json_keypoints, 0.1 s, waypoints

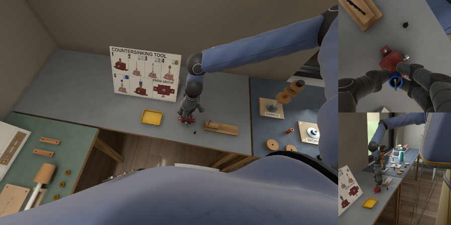R 531 -149 87, 0 0 -100, -55 84 0, 9, tips 0 -19 176, 15 12 177, -15 14 178. Camera 121 -11 915, 46 -3 -89, -7 -100 0
{"arm": {"points": [531.8, -148.9, 206.9, 539.5, -160.9, 86.9, 523.5, -136.5, 87.0], "thumb": [0.0, -18.8, 175.6], "index": [15.2, 12.3, 177.0], "middle": [-15.2, 13.7, 177.9]}}

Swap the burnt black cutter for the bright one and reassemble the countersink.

{"arm": {"points": [532.1, -148.8, 207.0, 535.0, -158.0, 86.9, 528.4, -139.2, 87.0], "thumb": [0.0, -11.2, 172.7], "index": [15.2, 6.6, 174.8], "middle": [-15.2, 4.9, 174.5]}}
